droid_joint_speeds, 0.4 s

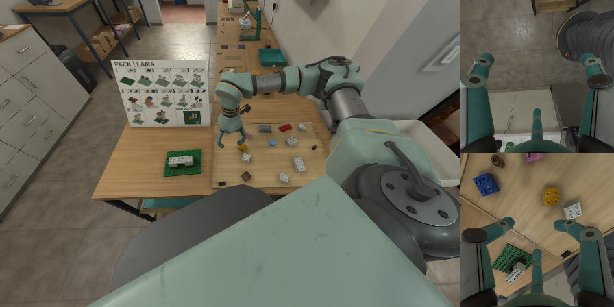R joints 83 46 -94 113 -129 100 51, 453 -215 934, 1 0 -100, -97 26 -1, 72, tips 0 -50 147, 34 20 147, -37 21 147. L joints 17 110 1 121 -103 117 -100, 291 449 1166, 0 0 -100, 0 -100 0, 142, tips 0 82 147, 71 -41 147, -71 -41 147. Torso joints 416. Base. Head -27 56. Camera 88 -31 1439, 50 -25 -83, -45 -89 0

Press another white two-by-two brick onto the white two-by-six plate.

[0.00, 0.62, -0.07, -0.14, 0.13, -0.20, -0.83, 0.64, 0.000, 0.026, -0.001, -0.008, -0.003, -0.001, 0.011, -0.007, -0.001, -0.01, 0.00, 0.00, 0.00, 0.00, 0.00, 0.00, 0.00, 0.000, 0.000, 0.000, 0.000, 0.000, 0.000, 0.000, 0.000, 0.000, 0.000, 0.000, 0.000, 0.000, 0.00, 0.00]
